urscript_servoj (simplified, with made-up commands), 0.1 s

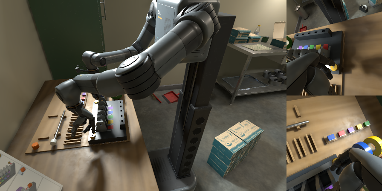R joints 14 28 -35 105 34 -98 107, 468 -122 123, -28 58 -77, 32 -70 -64, 45, tips 17 12 124, 26 73 125, 6 74 125, -13 41 66. L joints 60 46 -83 91 83 -65 -88, 537 155 113, 37 26 -89, 71 54 45, 66, tips 17 -7 124, 29 -106 123, 6 -73 125, -13 -40 67. Torso joints 875. Base. Camera 394 718 673, -20 -80 -56, -97 23 2
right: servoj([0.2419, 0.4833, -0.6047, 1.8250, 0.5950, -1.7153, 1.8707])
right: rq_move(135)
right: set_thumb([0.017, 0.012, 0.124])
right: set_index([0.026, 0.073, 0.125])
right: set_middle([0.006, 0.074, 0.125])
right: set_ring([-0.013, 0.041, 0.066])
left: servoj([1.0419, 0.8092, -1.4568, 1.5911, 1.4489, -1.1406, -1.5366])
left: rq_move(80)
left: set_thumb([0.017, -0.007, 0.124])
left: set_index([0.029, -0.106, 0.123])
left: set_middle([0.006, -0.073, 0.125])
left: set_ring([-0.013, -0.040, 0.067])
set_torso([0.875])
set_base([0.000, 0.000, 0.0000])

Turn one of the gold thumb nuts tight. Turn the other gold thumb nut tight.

right: servoj([0.2883, 0.5641, -0.6588, 1.8286, 0.6801, -1.6881, 1.5622])
right: rq_move(164)
right: set_thumb([0.017, 0.020, 0.124])
right: set_index([0.026, 0.071, 0.125])
right: set_middle([0.006, 0.072, 0.125])
left: servoj([0.9901, 0.8844, -1.4331, 1.6772, 1.3736, -1.0630, -1.0580])
left: rq_move(108)
left: set_thumb([0.017, -0.018, 0.124])
left: set_middle([0.006, -0.070, 0.125])
set_base([0.000, 0.000, 0.0001])
